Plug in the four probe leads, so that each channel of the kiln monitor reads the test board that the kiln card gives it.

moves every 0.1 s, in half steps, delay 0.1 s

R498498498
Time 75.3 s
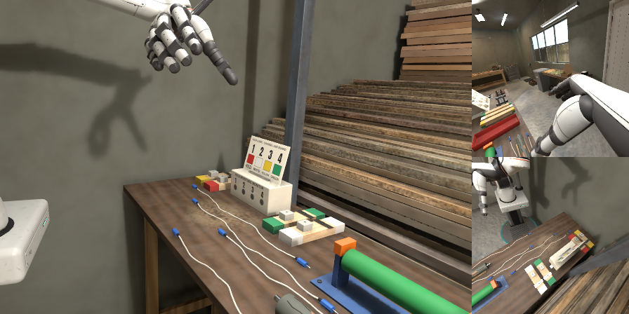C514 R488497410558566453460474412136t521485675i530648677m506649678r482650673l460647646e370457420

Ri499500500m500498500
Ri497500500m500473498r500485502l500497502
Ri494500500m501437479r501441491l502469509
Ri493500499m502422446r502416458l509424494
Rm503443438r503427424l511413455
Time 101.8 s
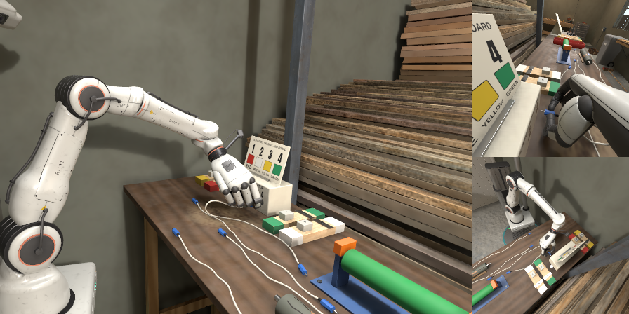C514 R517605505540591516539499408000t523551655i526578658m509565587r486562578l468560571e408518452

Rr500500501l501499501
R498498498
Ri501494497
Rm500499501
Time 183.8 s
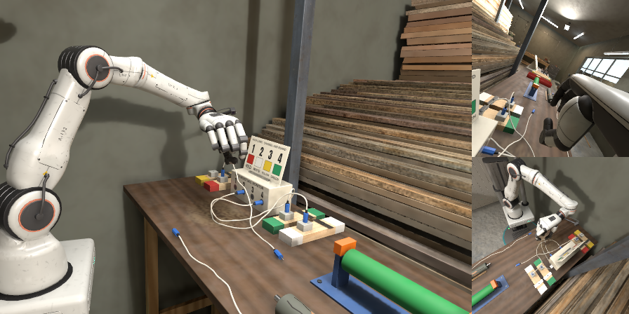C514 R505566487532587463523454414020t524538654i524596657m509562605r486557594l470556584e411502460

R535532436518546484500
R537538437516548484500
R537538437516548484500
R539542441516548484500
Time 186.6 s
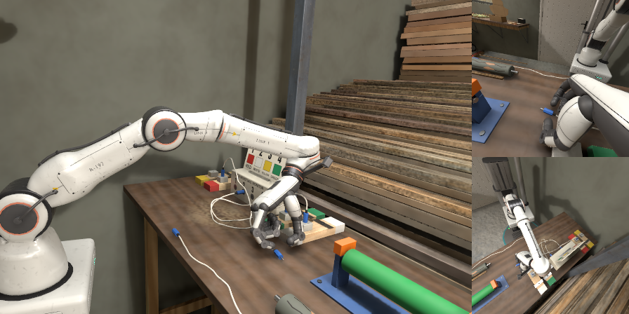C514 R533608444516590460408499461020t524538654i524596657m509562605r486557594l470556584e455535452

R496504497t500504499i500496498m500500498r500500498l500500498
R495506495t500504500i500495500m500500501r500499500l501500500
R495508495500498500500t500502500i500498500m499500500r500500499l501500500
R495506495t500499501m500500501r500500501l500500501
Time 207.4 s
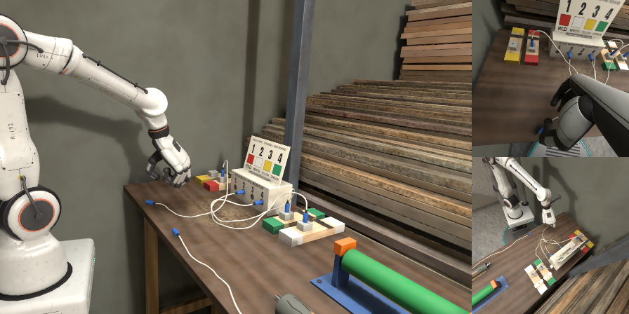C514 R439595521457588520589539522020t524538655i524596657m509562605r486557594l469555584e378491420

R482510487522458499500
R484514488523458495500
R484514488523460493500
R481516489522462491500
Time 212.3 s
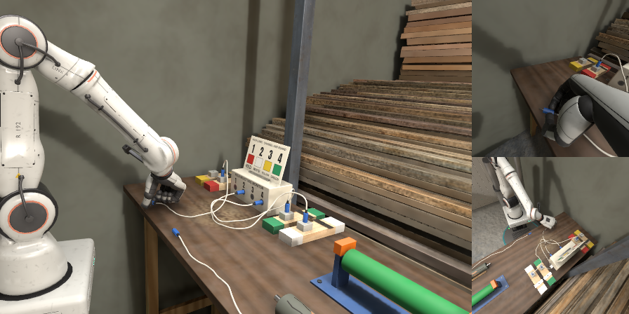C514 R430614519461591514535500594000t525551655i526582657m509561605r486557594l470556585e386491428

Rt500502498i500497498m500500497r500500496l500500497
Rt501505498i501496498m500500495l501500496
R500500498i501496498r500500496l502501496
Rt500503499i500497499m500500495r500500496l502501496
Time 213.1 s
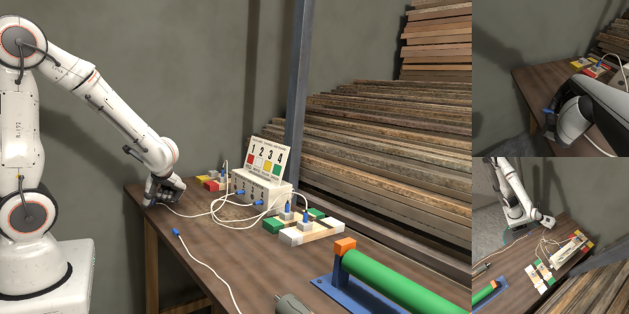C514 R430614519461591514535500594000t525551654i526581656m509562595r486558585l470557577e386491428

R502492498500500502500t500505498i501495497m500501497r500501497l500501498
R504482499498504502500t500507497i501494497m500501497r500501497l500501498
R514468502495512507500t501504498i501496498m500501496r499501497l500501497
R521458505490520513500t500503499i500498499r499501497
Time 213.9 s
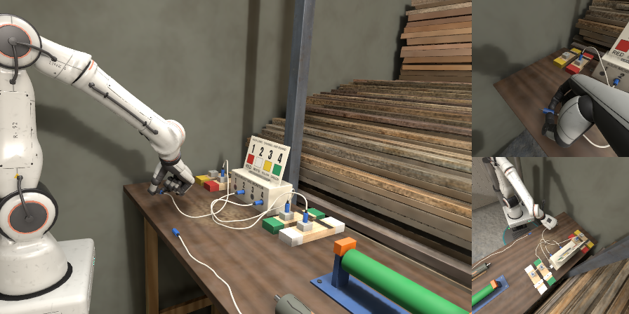C514 R439603521452586515560521577000t525552654i526581656m509564590r485561580l469560572e385491427

R543488512477544509500t501507497i501493497
R543490510477544507500
R541494510477546503500t501508497i501492496
R541496512478548501500
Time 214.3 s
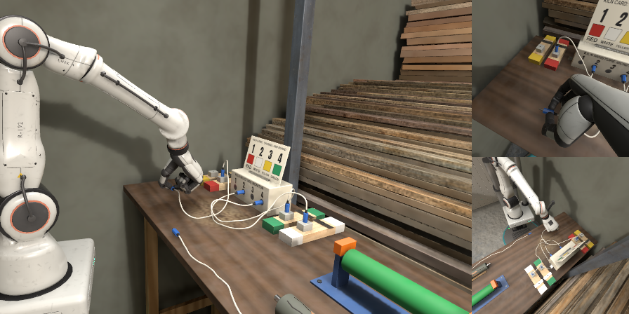C514 R449601524452586517580536547000t525552654i526580656m509564589r486561579l469560572e387491430

R539498512478546497500
R539498512479546495500
R534500513481546491500
R534502513481546489500
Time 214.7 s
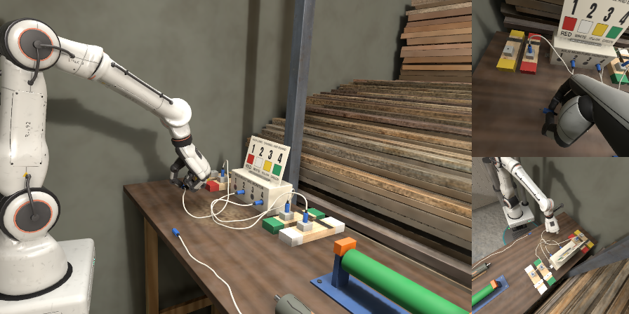C514 R457601526459589519591539514000t525552654i526580656m509564589r486561579l469560572e390491433

R535502511484548488500
R537502511486548486500
R534504513488548484500
R533504513488546482500
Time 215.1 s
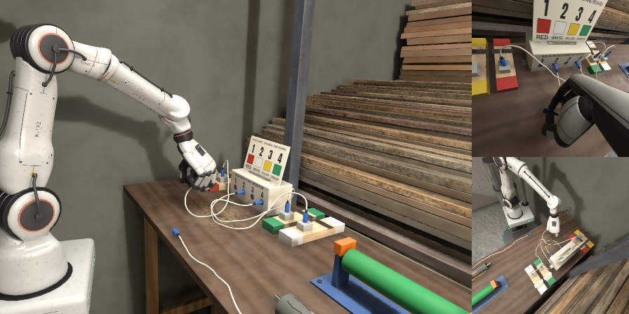C514 R467601529477595522592528472000t525552654i526580656m509564589r486561579l469560572e395493442

R533506513491546480500
R534506513493546479500
R534508513495546477500
R536510515499546476500
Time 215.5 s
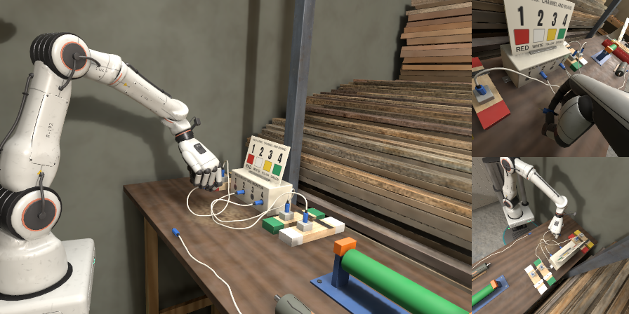C514 R477602533500598521580513441000t525552654i526580656m509564589r486561579l469560572e399496453

R536510515502546474500
R536510515504544472500
R540510518506540475500
R540510520505534477500
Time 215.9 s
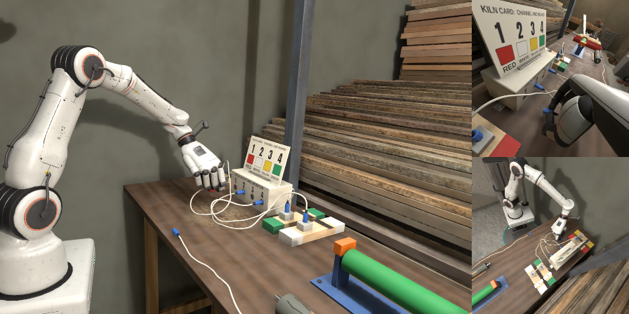C514 R487604537526595519557501418000t525552654i526580656m509564589r486561579l469560572e403502465

R532506517505522482500
R523502511503510490500
R512498504503504496500
Ri501493497
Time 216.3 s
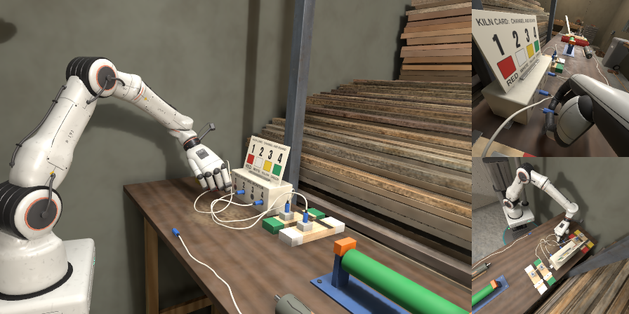C514 R493605540536591518547499412000t525552654i526580656m509564589r486561579l469560572e406507471

Rt500504499i501495498
R498498498t500503499i501496499
Rt500504499i501496498m500500501
R502498498t501507497i501493496r500500501l501499501
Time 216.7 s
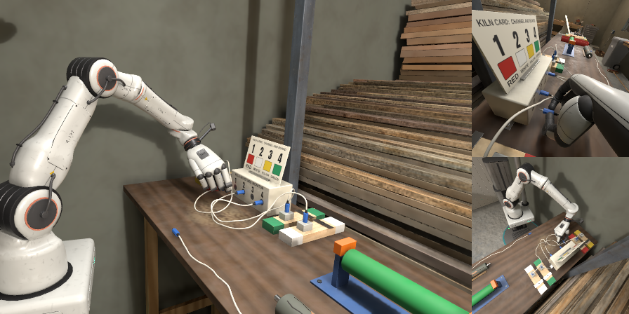C514 R493605540536591518548499412000t525552654i526581657m509564589r486561579l469560572e406507471

R504496501500502500500t501509496i501491495
R504496503502502498500r499500500l501500500
R504496503502502498500r500500499
R504496503m500500499
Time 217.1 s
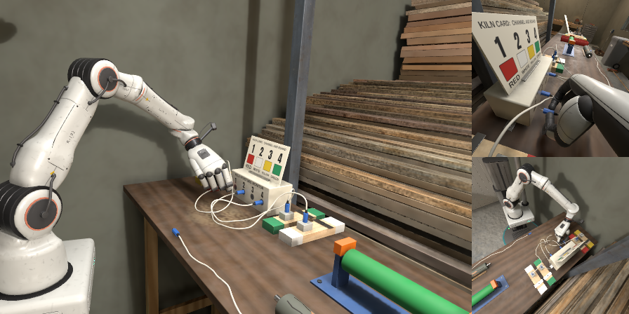C514 R494605540537591519547499412000t524552654i526580656m509564590r485561580l469559573e407507472

R506496503500502500500r500501499
R506498501
R506498501
R506498503
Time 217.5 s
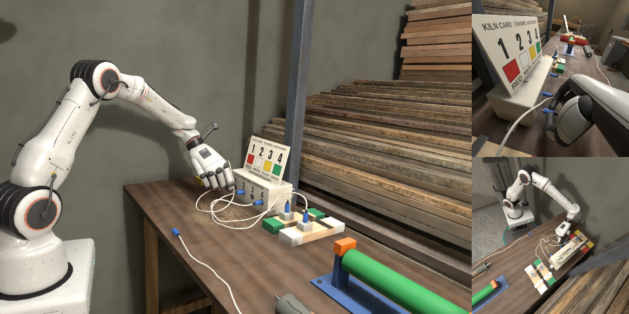C514 R496605541537591518546499411000t524552654i526580656m509564589r486561579l469560572e408508473

R506496503
R506498501
R506498501t502510496i502490495
R506498503t502512495i502488494
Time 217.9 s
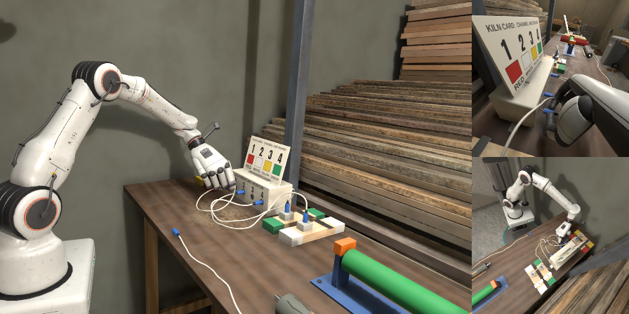C514 R497604542537591518546499411000t524552654i526580656m509564589r486561579l469560572e408509474

Rt502509496i502490496
Rt502510495i502490495
Rt502512495i503487494
Rt502515493i503485492
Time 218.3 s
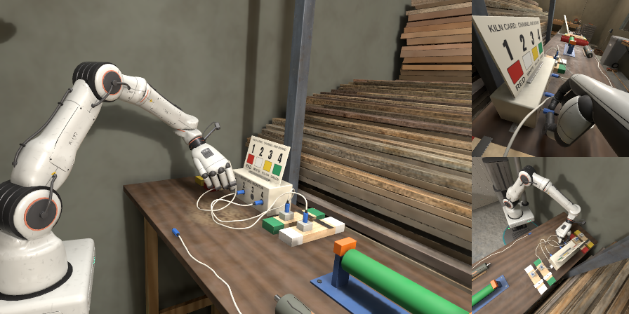C514 R497604542537591518545499411000t524553654i526580656m509564589r486561579l469560572e409509474

R502498500t503520490i504480489
R504498501t503523488i503478487
R506498501
R506498503i505478486
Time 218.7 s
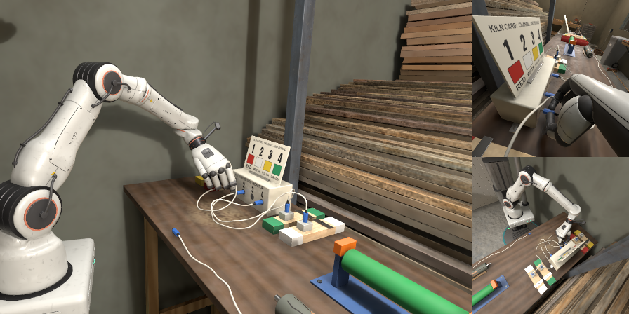C514 R498605542537591518546499411000t524553655i527580657m509564589r486561579l469560572e409510474

R506496503t504523487i504477486
R506496503
R506496503
R508496503
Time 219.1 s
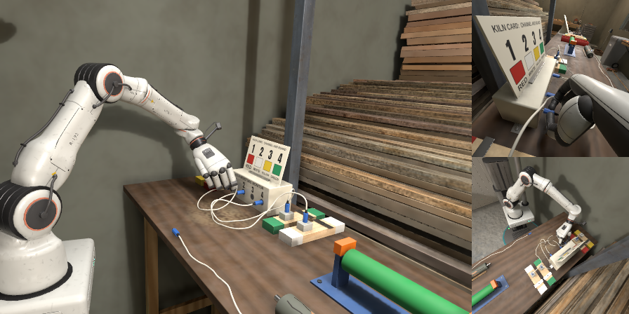C514 R498605543537591518545499411000t523554654i526580657m509564589r486561579l469560572e409510475

R510496503
R510496503
R511496506
R513496506
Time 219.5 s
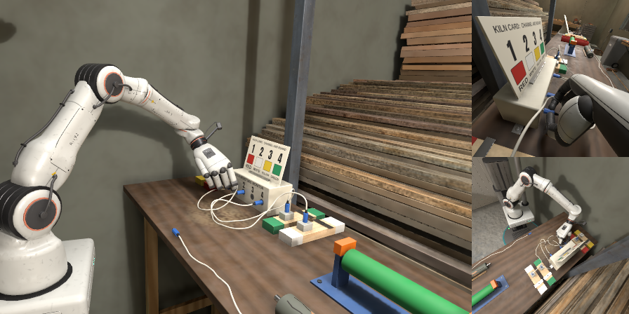C514 R499605543537591518545499411000t523554654i526580657m509564589r486561579l469560572e410511475

R513496506
R511496506
R511496506
R511496506
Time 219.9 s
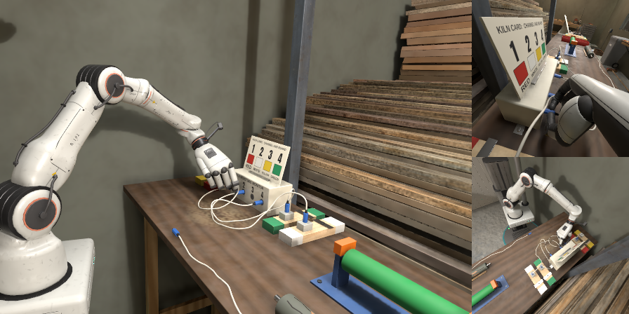C514 R500605544537591518545499411000t522554654i526580657m509564589r486561579l469560572e410511476

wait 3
R502496500
R495496495t506522488
Rt505516491i504484490m500499504r500499502l501499502
R496496497t503503497i501497496m500499508r500496505l501498505
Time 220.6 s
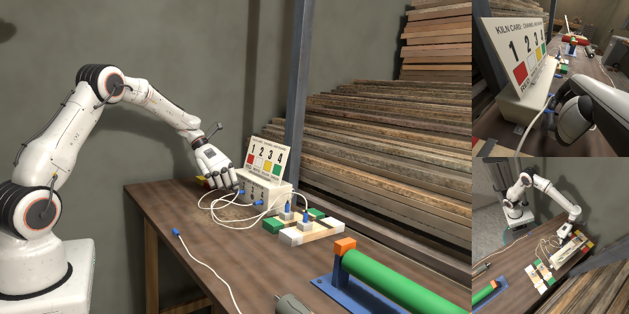C514 R499605543538591518546499411000t523553655i526580657m509564589r486561579l469560572e410510475

R498496498t501494500i499506499m499498515r500496511l502496509
Rt500492500i495507499m499499513r500498507l501497509
Rt500492501i497507501
Rt500496501r500500503
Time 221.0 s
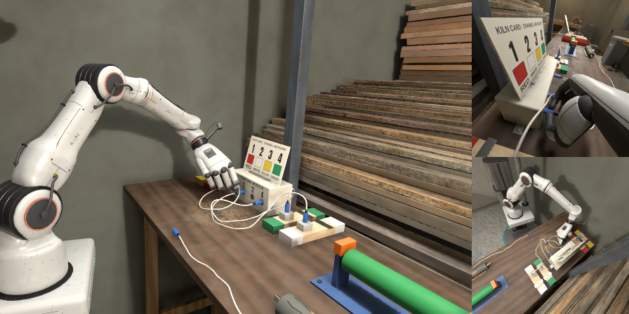C514 R499604544537591518546499411005t524548654i526586656m508561604r486557589l470555582e410510475

Ri499500500l500500502
R498496498t500499500i500501500r500500503
R493490495r500500503
R487482492t500498500i500502500
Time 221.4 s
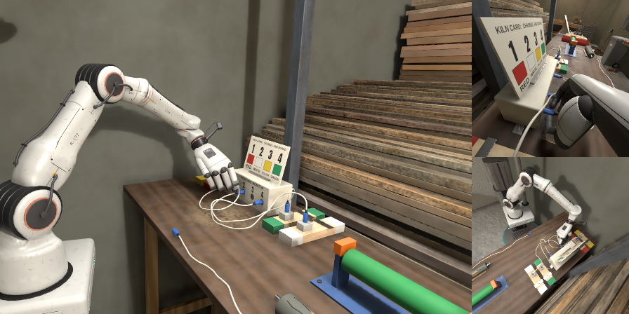C514 R499604543537591518546499411009t524545655i525588656m508562605r486557592l469555584e409510475

R483474490t500497500i499503500
R482472487
R487482492
hold
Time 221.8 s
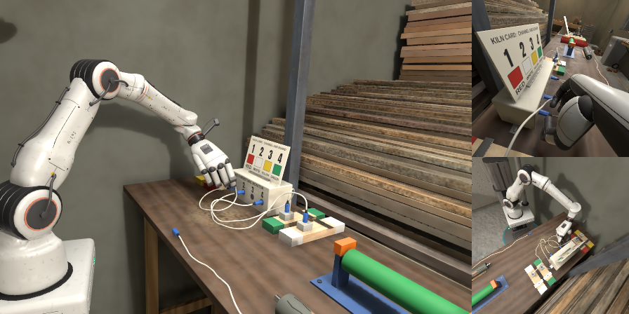C514 R496599542537591518546499411013t524542655i524591657m508562605r486557594l469555584e407507472

hold
hold
R497488493t500499500i500501500
R494478489499496504500t500498500i500502500
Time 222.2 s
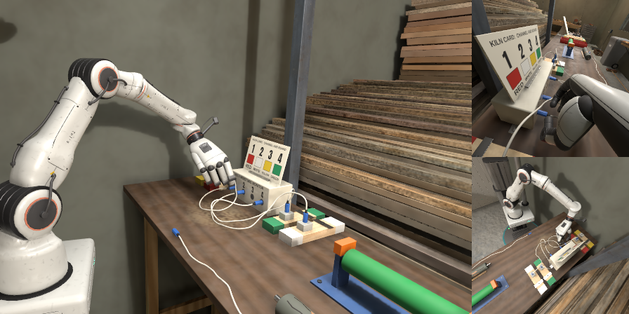C514 R495599542537591518546499411013t524542655i524591657m508562605r486557594l469555584e407507471

R487466476496488512500
R483458463493480517500t500498500
R479458450494472525500t500499500
R476466440493464531500t500499500i500501500
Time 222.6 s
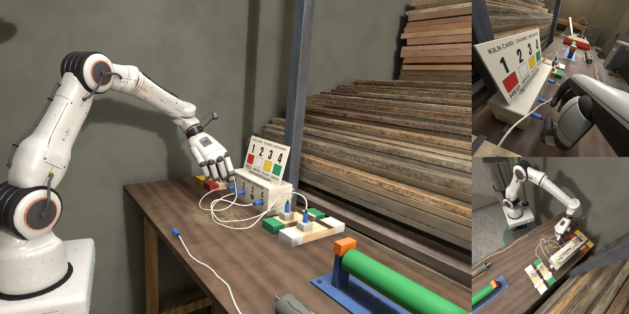C514 R492592536526595519555501417016t524540655i525593657m508562605r486557594l469555584e404500461

R473476432495460532500
R473484432500458530500t500499500i500501500
R474490430506456529500
R474496428508456525500t500499500i499501500
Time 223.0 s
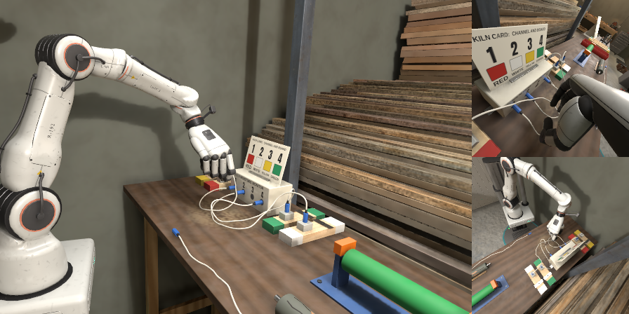C514 R485589524501598520574513434017t524539655i525594657m508562605r486557594l469555584e399495448

R472500425511454522500
R472504425516454518500
R474506426518454515500
R474508426521454511500
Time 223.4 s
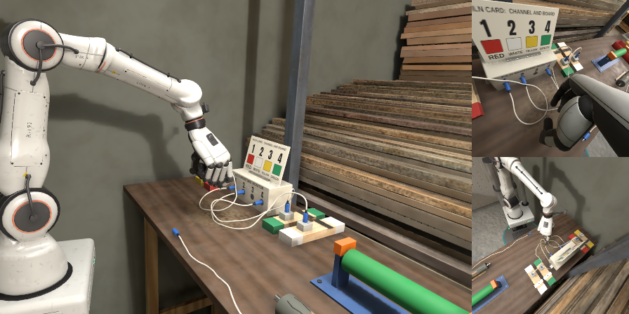C514 R477589507473593525589534469019t524538655i524595657m508562605r486557594l469555584e387491429

R474510430521456505500
R475510436520460501500
R474512440518464499500
R476514440519464495500
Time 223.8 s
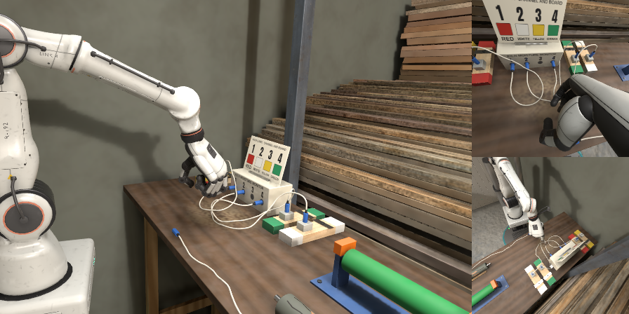C514 R471592493461587529592539505019t524538655i524595657m508562605r486557594l469555584e377491423

R476516440519466493500
R476516442518466490500
R476518442516466486500
R476520444516468484500
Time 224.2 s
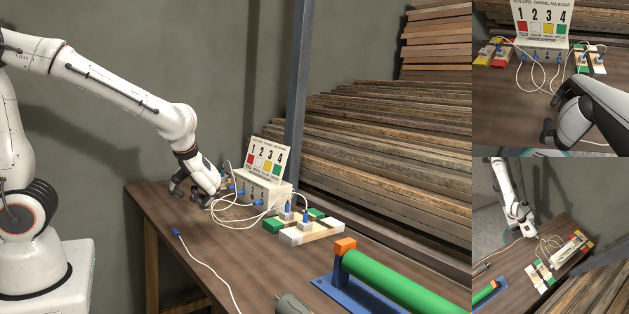C514 R465595480459586531589531534019t524538655i524595657m508562605r486557594l469555584e370491423

R474524442515468482500
R474530442513468478500
R479534447512470475500
R482540453508472475500
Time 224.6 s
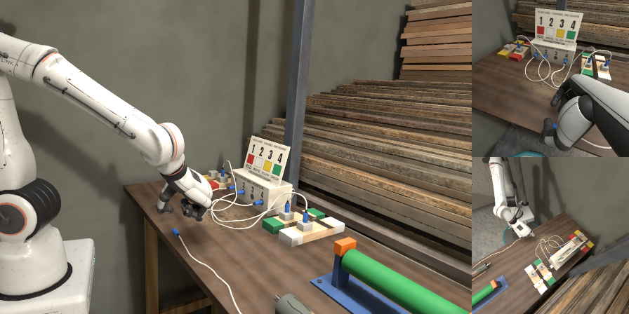C514 R460601468466588532582511556019t524538655i524595657m508562605r486557594l469555584e368492426

R488536468505478480500
R494526483502488488500
R499514494
R500504498498498500500
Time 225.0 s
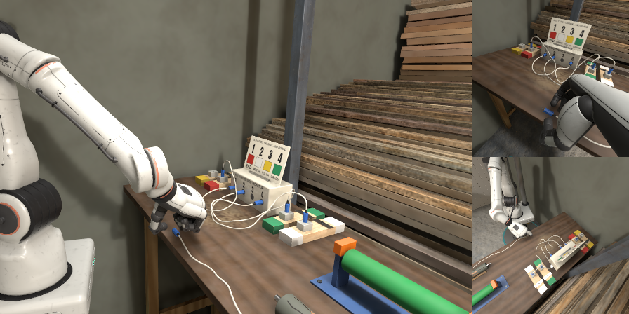C514 R458608463473591532575498567019t524538655i524595657m508562605r486557594l469555584e372491427

R500500500
hold
R500500500t500501500i500499500
R502502502
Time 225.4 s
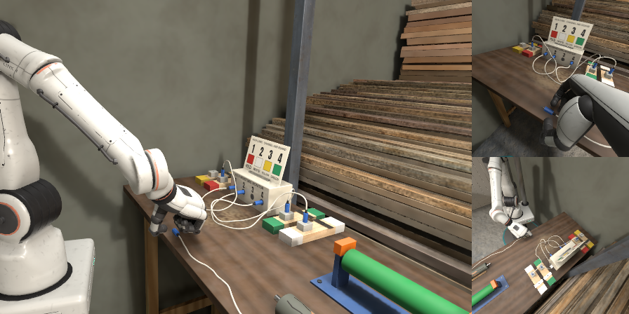C514 R458608463473591531574499567019t524538655i524595657m508562605r486557594l469555584e372491427

R504506503500498500500t500503500i500497500
R503508505t500502500i500498499r500500499
R503506505500498502500t500501500r499500500
R503506505t500499500i500499499r499500500
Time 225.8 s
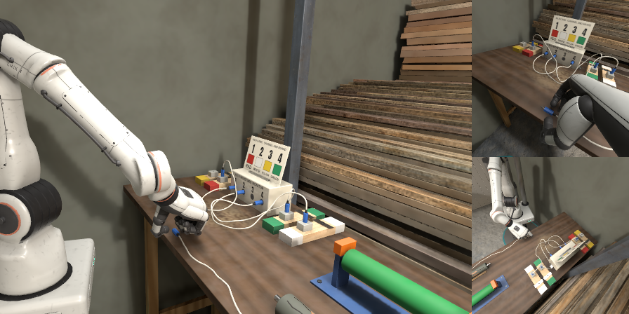C514 R459610464472591531573500568015t524541655i524593656m508561605r486557593l469555584e375491427

R503508505500498500500t500501499i500497499m500500498r500500499l501500499
R503508505t500504498i501494498m501500495r501500496l501501496
R505506505500498500500t500503500i500497500m500500501r501500500l501500500
R503506505500498500500t500501500m500500502r500500501
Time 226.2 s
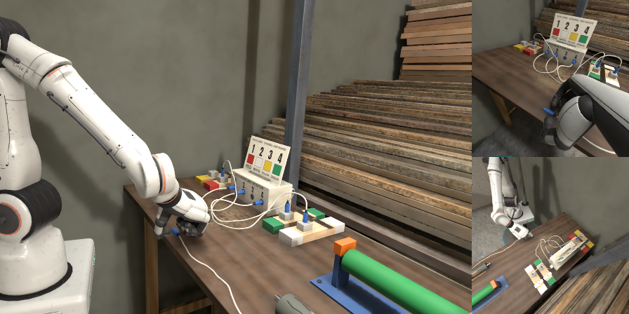C514 R460611465471591530572500569011t524543653i525589655m509561602r486557591l470556582e378491426

R503508505500498500500t500499501r500500503
R503508505i500499500m500501501r500500501l500500501
R504508503t501502499i501496499m500501498r500500498l500501498
R504508503t500501500i500500501m500501501r499500500l500500501
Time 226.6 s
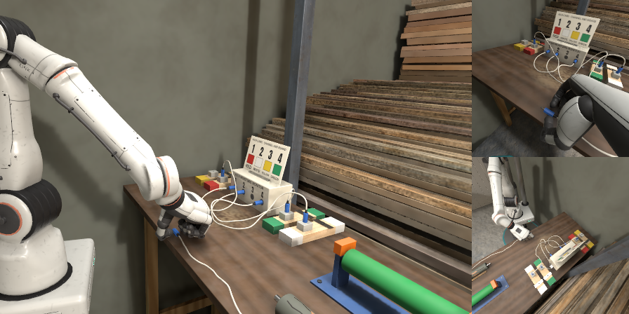C514 R460613466470591530571500570012t524543654i525589656m509562604r486557593l470555584e381491426

R504508503r500500501l500500501
R503508505i499502501
R498500500t500499501
R496498497i499503501
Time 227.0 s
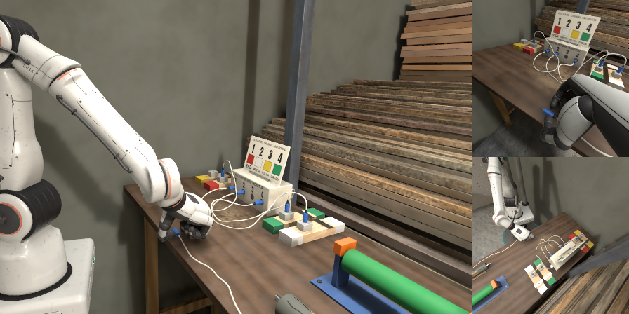C514 R461614466471591530572500570011t525543654i525588656m509562605r486557594l470555585e382490426

R498500498
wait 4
R500502500t499503500i500498500
Rt500506500i501495500
hold
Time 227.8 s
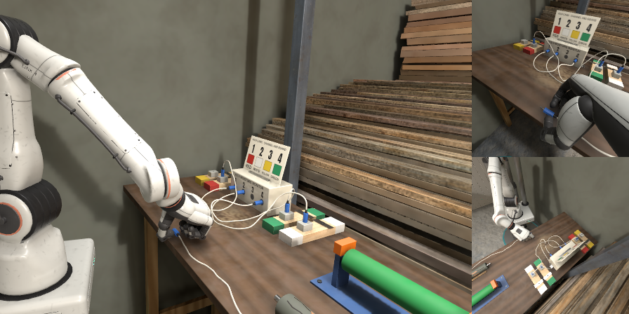C514 R461614466471591530572500570011t525544654i525589656m509562605r486557594l470555585e382490426

Ri501495500
Ri500495500
Rt499501500i500495500
Rt499502500i500495500
